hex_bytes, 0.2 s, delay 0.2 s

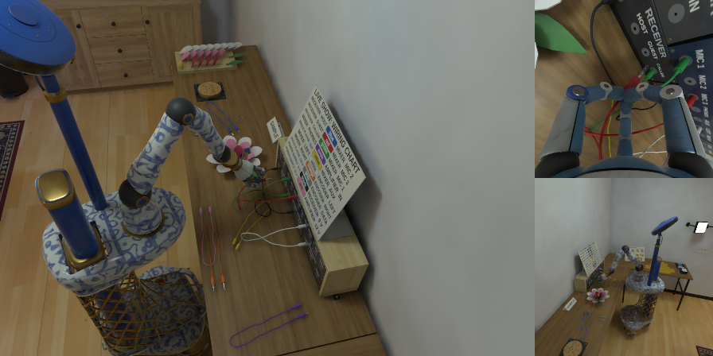R 33 1327 1191, 62 77 13, 56 -32 -77, 0, tips 0 -7 133, 6 4 130, -7 7 134. Base. Camera 1430, 4 74 67, 100 -5 0

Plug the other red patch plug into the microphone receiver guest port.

7EA7EC930800800800FFF800800800800800800800800800800800800
